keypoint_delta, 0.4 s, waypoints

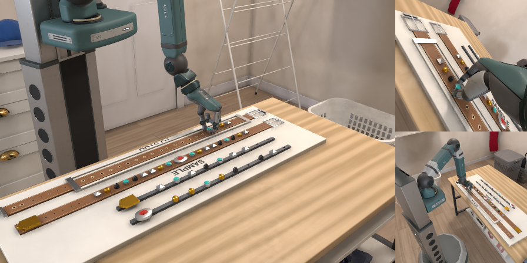R 41 626 1201, 1 100 -1, 88 -1 -48, 8, tips 15 30 125, 16 61 126, 7 44 68. Base. Camera 1382, 0 47 88, 100 0 0

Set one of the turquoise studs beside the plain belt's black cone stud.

R500500500492501504508500495t500494500i500508499m500499504
